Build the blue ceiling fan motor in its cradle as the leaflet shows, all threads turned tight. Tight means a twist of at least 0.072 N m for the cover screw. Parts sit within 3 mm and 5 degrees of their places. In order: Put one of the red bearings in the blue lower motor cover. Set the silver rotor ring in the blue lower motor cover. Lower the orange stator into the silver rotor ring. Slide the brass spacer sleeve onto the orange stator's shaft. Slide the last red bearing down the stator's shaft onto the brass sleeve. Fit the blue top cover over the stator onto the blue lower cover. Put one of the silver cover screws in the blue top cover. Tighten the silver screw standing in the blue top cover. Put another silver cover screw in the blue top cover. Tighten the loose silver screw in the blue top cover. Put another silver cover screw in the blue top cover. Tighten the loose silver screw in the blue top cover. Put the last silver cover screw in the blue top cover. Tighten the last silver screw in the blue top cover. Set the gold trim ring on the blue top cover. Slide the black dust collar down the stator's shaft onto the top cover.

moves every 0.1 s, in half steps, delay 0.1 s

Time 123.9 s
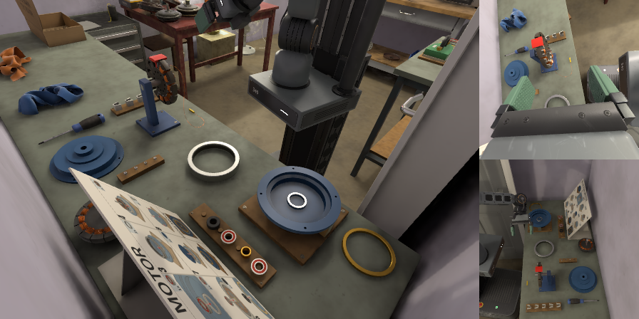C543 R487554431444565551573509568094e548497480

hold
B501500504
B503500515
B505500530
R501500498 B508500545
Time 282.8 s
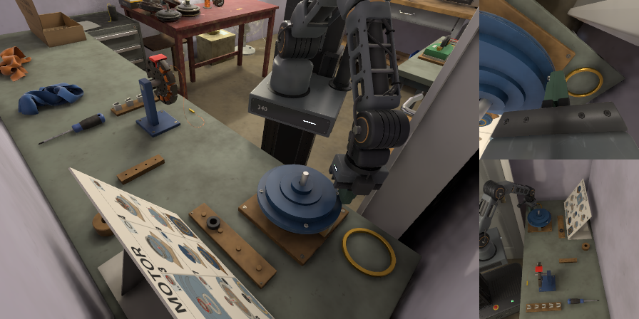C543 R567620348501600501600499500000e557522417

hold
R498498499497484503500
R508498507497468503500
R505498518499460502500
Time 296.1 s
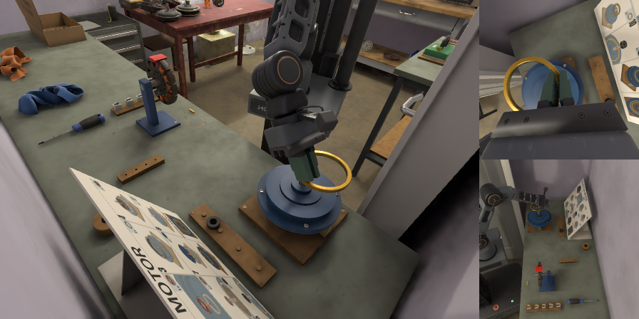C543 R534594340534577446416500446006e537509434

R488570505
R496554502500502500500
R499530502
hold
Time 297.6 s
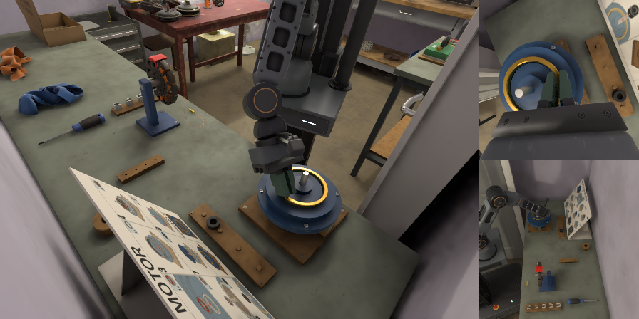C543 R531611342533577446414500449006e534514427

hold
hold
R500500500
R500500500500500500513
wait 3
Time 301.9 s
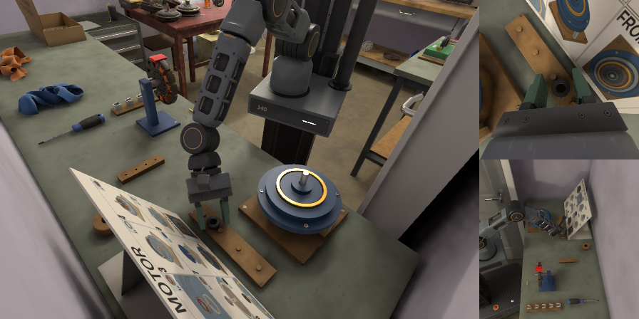C543 R493633335520571432404499471037e513534417

R500500500500500500460
hold
hold
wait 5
R504476501
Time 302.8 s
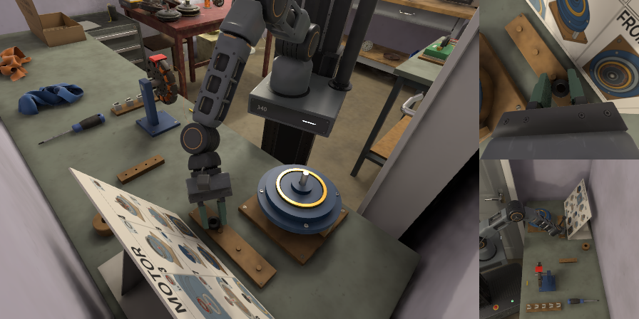C543 R493633335520571432404499471030e513534417

R512448505
R533430513
R555426522
R573428529500498500500
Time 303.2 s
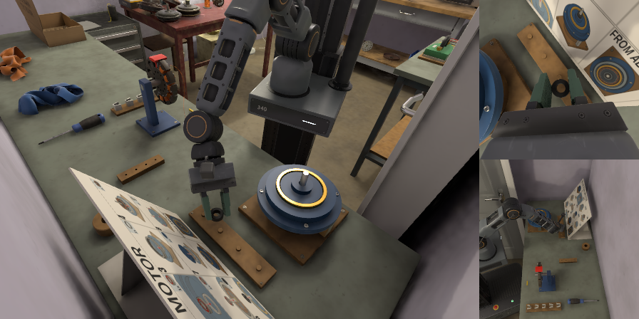C543 R500620338520570432404499471030e519523423

R580430533
R582436534501498498500
R584440534501496498500
R586442536
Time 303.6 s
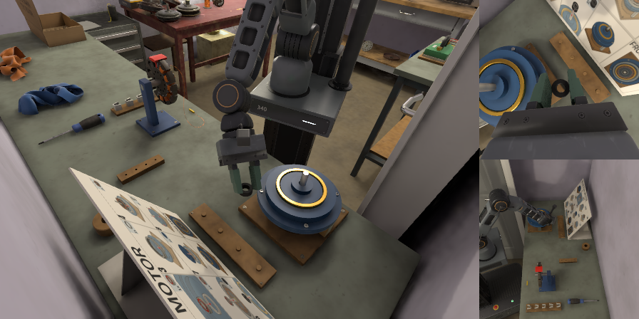C543 R515607344521571432405499470030e531510434

R587444534
R587452534500498500500
R581464532
R560490526
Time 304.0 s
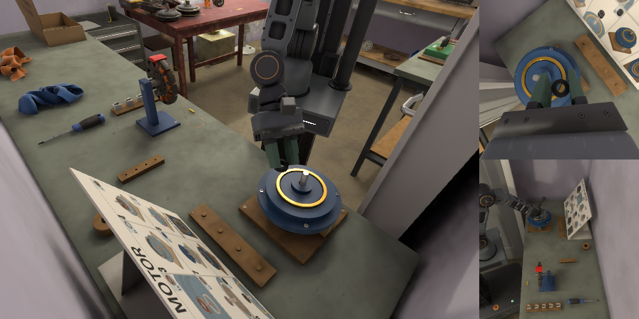C543 R533596352522571432405499469030e541502446

R535512515501498498500
R514514505
R504506501
hold
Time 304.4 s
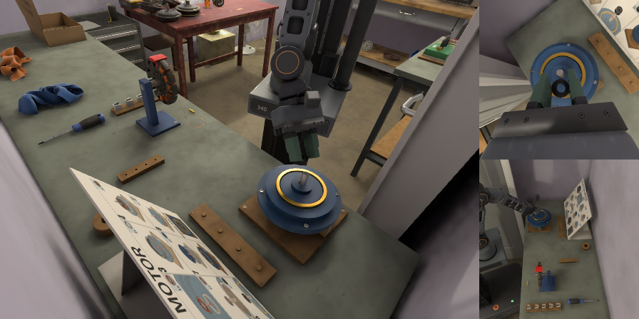C543 R540597355523571433405500468030e543501447

hold
hold
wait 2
R505502483
R511504467
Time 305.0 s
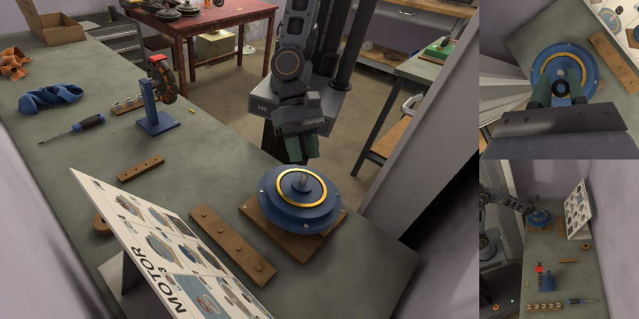C543 R540597354523571433405500468030e543502446

R512508465
R508508473498498499500
R505512486
R502516494
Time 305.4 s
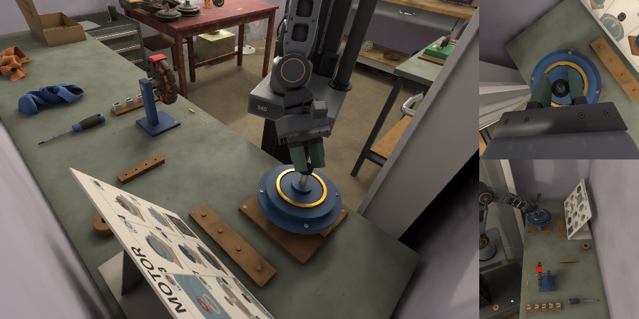C543 R542599348524570433406500467030e543504440

R500512500
hold
hold
hold
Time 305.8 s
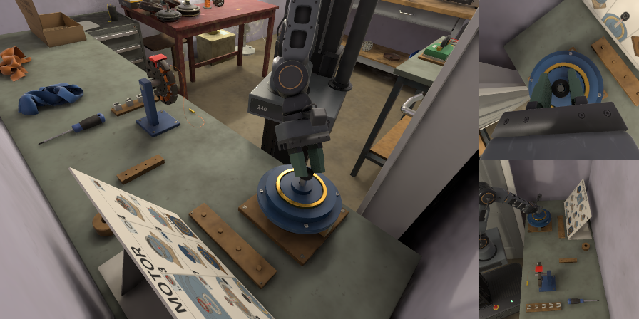C543 R542601347524570433406500467030e542505439

R500518500
R500534500
R498536499
R498526499
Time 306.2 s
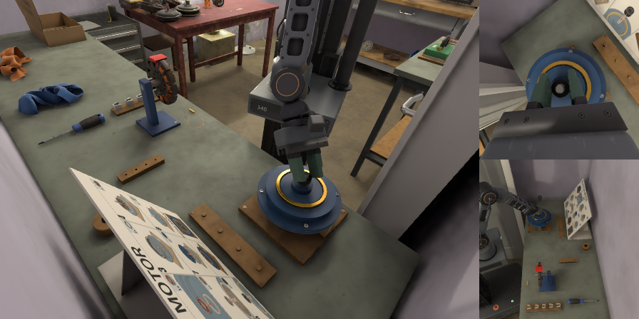C543 R542607347524570433406500467030e542507436

R498514499
R500506500
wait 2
R500502500
R500500500500500500516
hold
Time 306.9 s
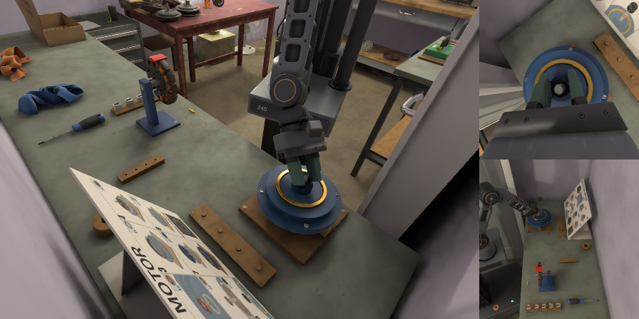C543 R542607347524570433406500467030e541507435

hold
hold
hold
hold
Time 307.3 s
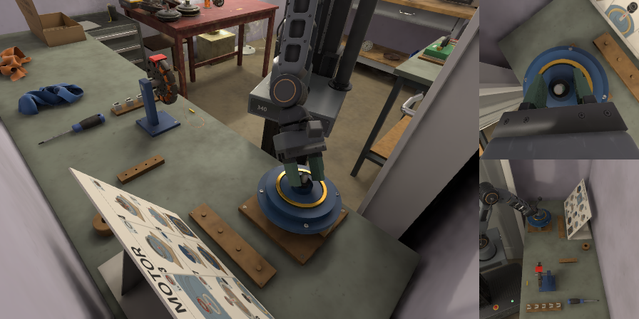C543 R542607347524570433406500467046e541507435

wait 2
R500480500
R500458500
R500436506
R499424510500500500540
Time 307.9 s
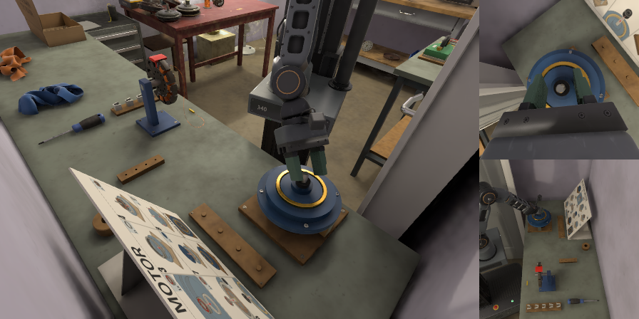C543 R542599348524570433406500467046e543504440

R500420518500500500540
R502426525500500500540
R502444525500500500540
R501464520500500500540
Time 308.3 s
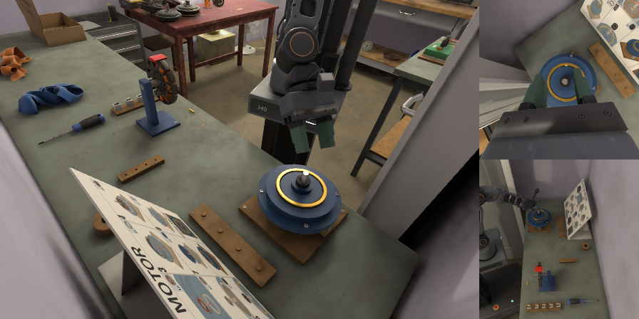C543 R543583353523570432406500467059e545499453

R501484508500500500539
hold
R500500500
hold
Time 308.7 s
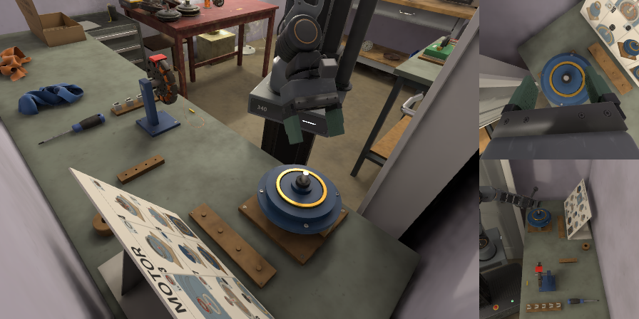C543 R543582354523570432406500467091e546498456

hold
hold
hold
hold
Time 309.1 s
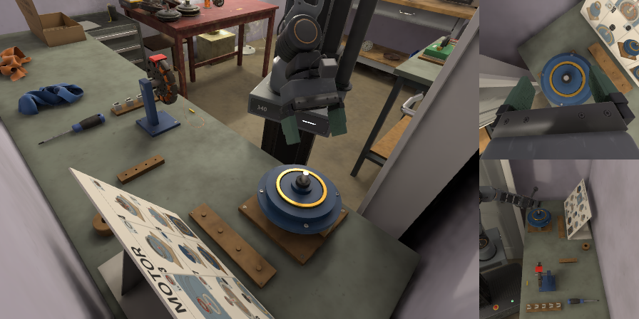C543 R543582354523570432406500467094e546498456

hold
hold
hold
hold
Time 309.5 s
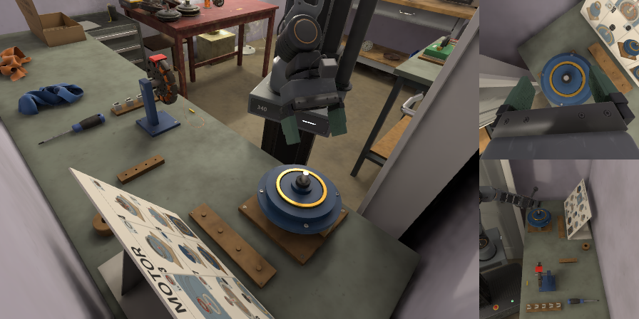C543 R543582354523570432406500467094e546498456

done
